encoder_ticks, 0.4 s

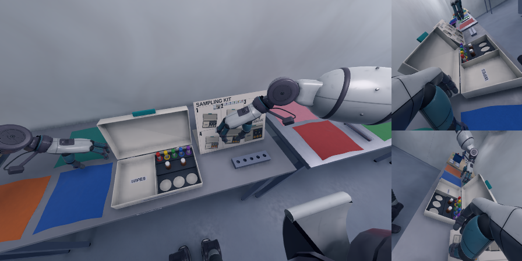R joints 117 83 -117 133 103 -48 -34, 425 -254 214, 0 0 -100, 25 97 0, 34, tips 21 31 153, 30 85 155, 5 85 155. L joints 109 80 -119 112 114 -44 -56, 516 371 122, -1 1 -100, -32 95 1, 78, tips 21 -9 153, 30 -107 154, 6 -107 154. Torso joints 548. Base. Head -14 50. Camera 130 -18 673, 62 -16 -77, -24 -97 0
3378,2992,713,3562,3221,1507,1658,34,21,31,153,30,85,155,5,85,155,3286,2960,693,3322,3350,1548,1406,78,21,-9,153,30,-107,154,6,-107,154,548,0,0,2048,1889,2617

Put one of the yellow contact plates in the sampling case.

3378,2992,713,3562,3222,1506,1658,34,21,31,153,30,85,155,5,85,155,3285,2902,686,3193,3433,1529,1313,78,21,-9,153,30,-107,154,6,-107,154,548,0,0,2048,1888,2617
